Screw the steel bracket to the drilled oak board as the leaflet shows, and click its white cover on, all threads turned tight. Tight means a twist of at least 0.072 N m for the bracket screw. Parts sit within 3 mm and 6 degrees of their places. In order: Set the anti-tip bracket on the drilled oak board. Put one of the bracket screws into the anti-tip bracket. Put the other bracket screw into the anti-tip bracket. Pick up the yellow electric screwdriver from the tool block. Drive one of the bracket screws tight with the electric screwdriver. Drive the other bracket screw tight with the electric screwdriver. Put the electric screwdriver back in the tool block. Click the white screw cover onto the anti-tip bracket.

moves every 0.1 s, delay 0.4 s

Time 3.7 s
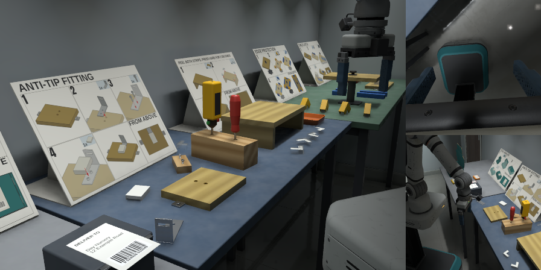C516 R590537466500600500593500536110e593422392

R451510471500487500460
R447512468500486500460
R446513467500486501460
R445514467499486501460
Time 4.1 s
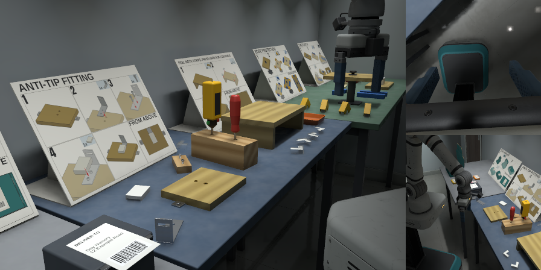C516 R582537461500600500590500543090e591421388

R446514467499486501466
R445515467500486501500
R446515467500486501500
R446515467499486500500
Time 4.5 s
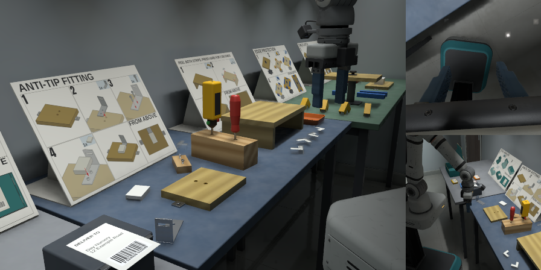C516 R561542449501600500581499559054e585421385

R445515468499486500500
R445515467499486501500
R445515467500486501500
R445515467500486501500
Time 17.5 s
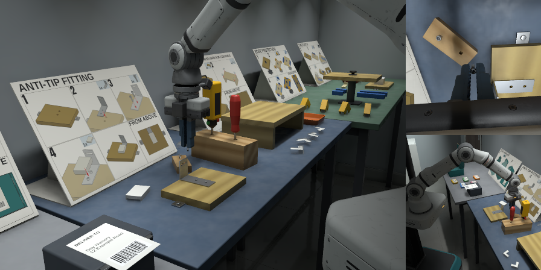C516 R489572482500600500587500450008e540458424

R494517473
R494519483499499500500
R496519491500499500500
R499511497
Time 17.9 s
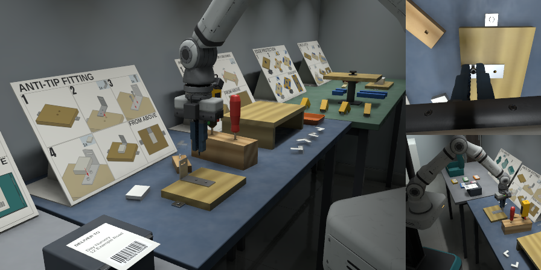C516 R495573466500600500589500454008e542451417

hold
R500500500
hold
hold
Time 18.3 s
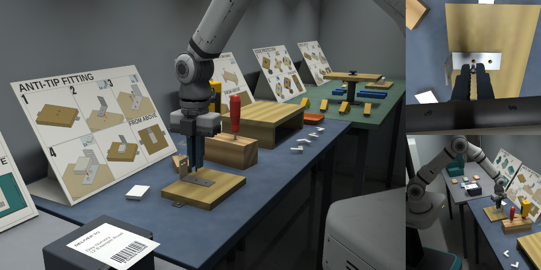C516 R493580460500600500590500456008e538454417

hold
hold
hold
R500500500
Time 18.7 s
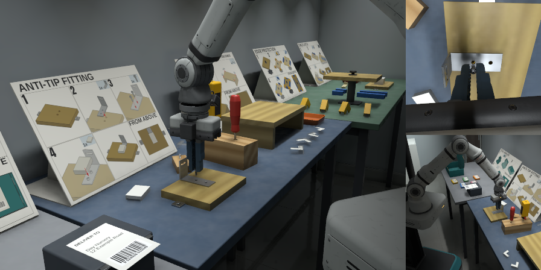C516 R493580460500600500590500456008e538454417

R500502499
R500504499
R500505499
R500504500
R500504500
R500503500
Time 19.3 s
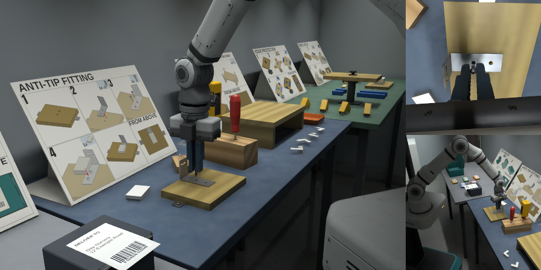C516 R493581460500600500590500456008e538454417

R500503499
R500502499
hold
R500501501
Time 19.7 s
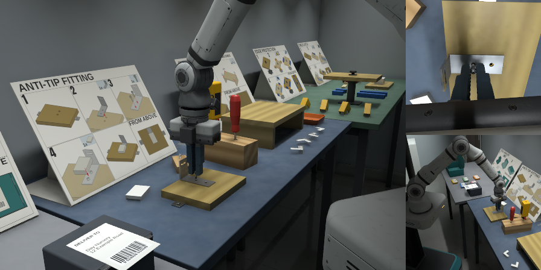C516 R493583460500600500590500456008e537455417

hold
R500501501
R500502500
R501504500
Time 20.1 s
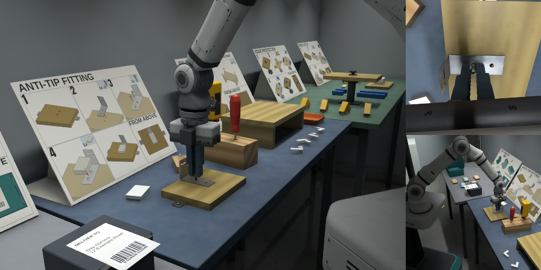C516 R492584460500600500590500456008e537456418

R501505500
R500503500
R500501500
hold
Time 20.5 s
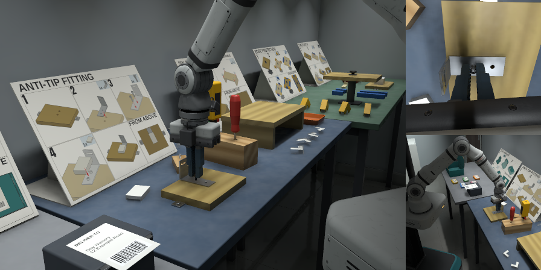C516 R493585460500600500590500456008e537456418

hold
R500500500500500500510
R500500500500500500509
hold
hold
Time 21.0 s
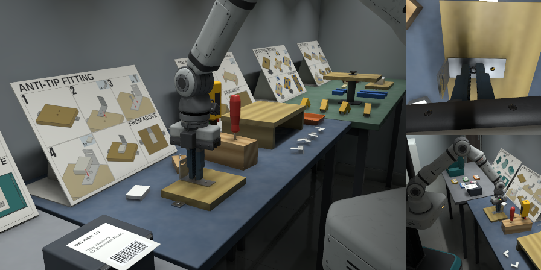C516 R493586460500600500590500456008e536457418

R500493501
R499482502
R497475509
R494475519
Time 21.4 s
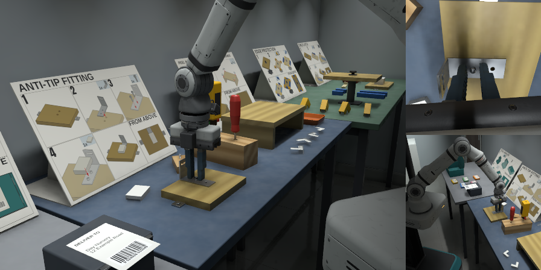C516 R493586460500600500590500456017e536457418

R490480534499500500503
R485485549
R482489559500500501503
R474489575
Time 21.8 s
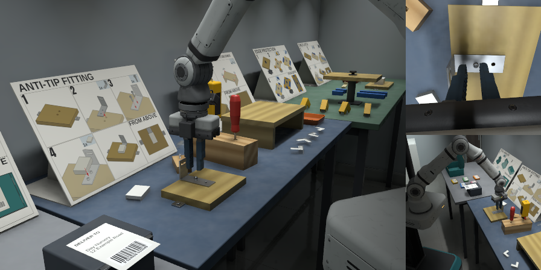C516 R491577464500600500590500456017e539454418

R482507558501500500500
R486506544
R490510531
R494516520
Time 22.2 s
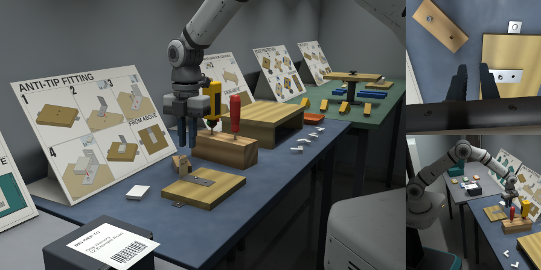C516 R485573485500600498590499456017e537465427

R496514509
R498506503
hold
hold
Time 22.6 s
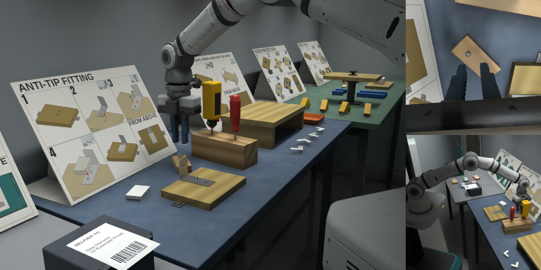C516 R481577499500600499590499456019e535479435

hold
hold
hold
R501509500
R501518500
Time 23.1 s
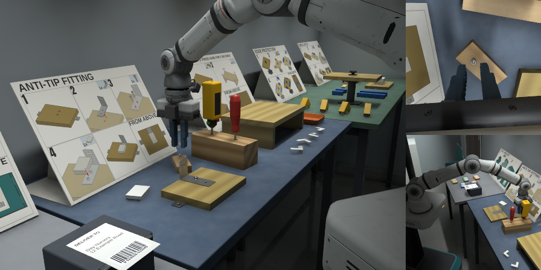C516 R480578500500600500590500456019e534481436

R501521500
R500515500
R500507500
hold
hold
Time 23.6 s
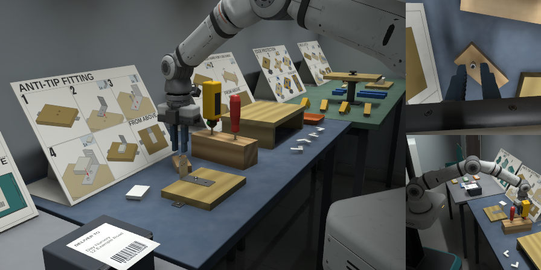C516 R480584500500600499590500456019e534484437

R500500499500500500481
hold
hold
hold
hold
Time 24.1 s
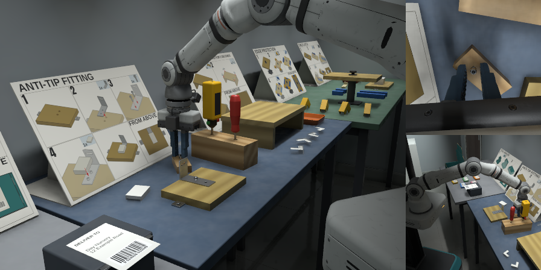C516 R480586500500600500590500456019e533485437

hold
hold
hold
R500490500
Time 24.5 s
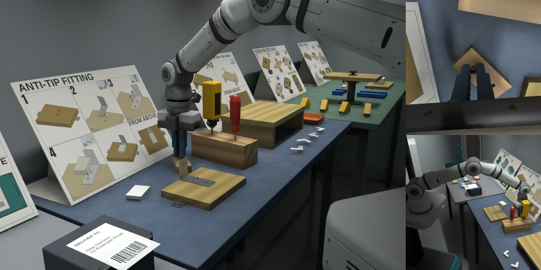C516 R480586500500600500590500456008e533485437

R501480499
R504473494
R508475486
R515478472
R523482459
R528486449
R530491444
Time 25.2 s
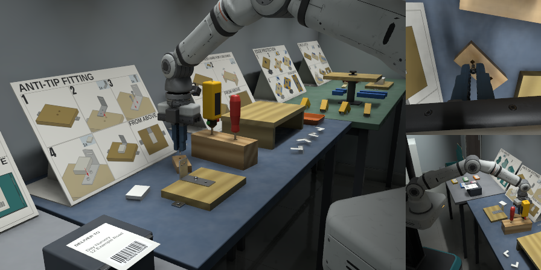C516 R481578499500600500590500456008e535477434

R526499442
R521505444
R513511453
R507515463
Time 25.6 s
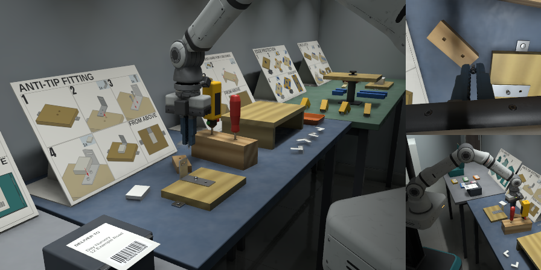C516 R491572482500600500590500456008e541457423

R503519477500500500500
R502519488
R501512496
hold
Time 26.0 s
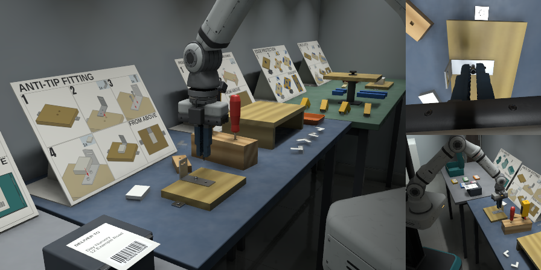C516 R498574461500600500590500456008e543449415

R500500500
hold
hold
R500501500
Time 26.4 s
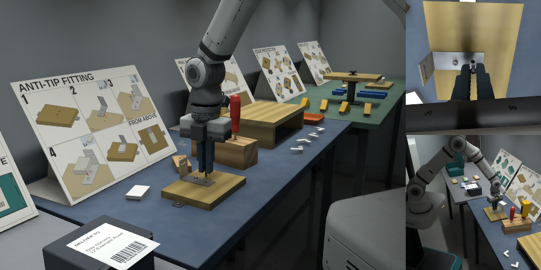C516 R498580456500600500590500456008e541450415

R500503500
R500504500
R500505500
R500505500
R500505500
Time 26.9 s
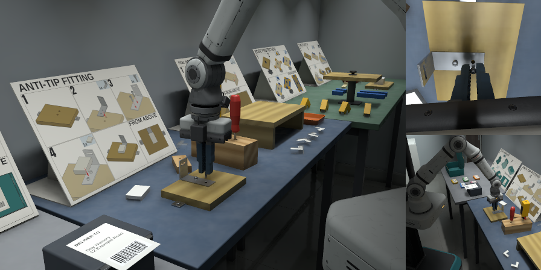C516 R499581456500600500590500456008e541451415

R500504500
R500503500
R500503500
R500503500
